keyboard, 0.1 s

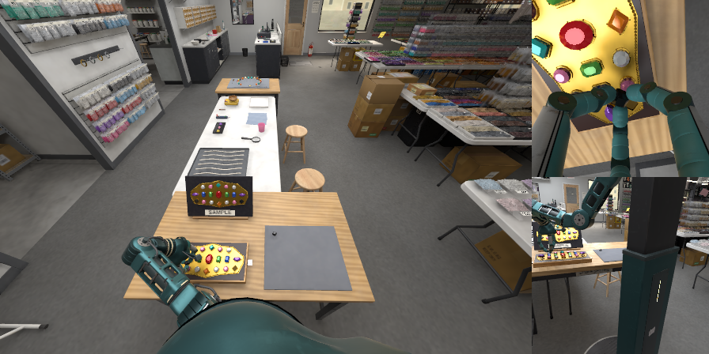R -322 755 263, 1 100 0, -73 0 -68, 16, tips 0 -14 152, 15 8 152, -15 8 152. Base. Head -19 45. Camera 833, 0 71 71, 100 0 0

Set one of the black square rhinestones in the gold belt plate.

> a10 f4 s1 x15
